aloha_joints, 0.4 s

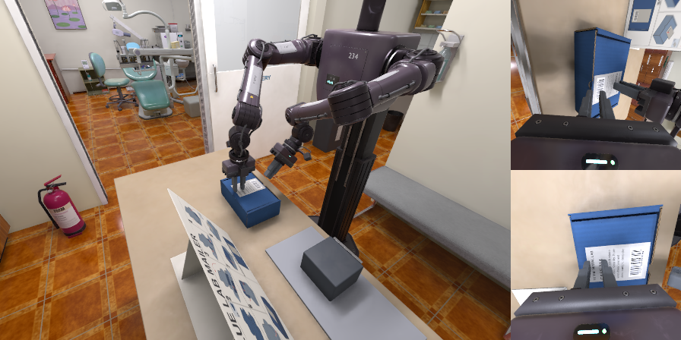R joints 93 -1 -127 61 -57 18 68, 562 -19 85, 3 0 -100, -100 1 -3, 20. L joints 82 4 -118 107 -79 -59 109, 435 -4 108, 70 -1 -71, 71 -2 70, 12. Torso joints 859. Base. Camera 880 582 635, -45 -69 -57, -85 53 2
[1.433, 0.069, -2.054, 1.868, -1.381, -1.029, 1.910, 0.11, 1.618, -0.016, -2.211, 1.064, -1.000, 0.308, 1.180, 0.18, 0.859, 0.000, 0.000, 0.000]

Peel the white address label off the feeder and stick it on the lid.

[1.626, 0.364, -2.130, 2.140, -1.204, -0.943, 1.758, 0.47, 1.609, -0.020, -2.216, 1.051, -0.998, 0.314, 1.175, 0.18, 0.858, 0.000, 0.000, 0.000]
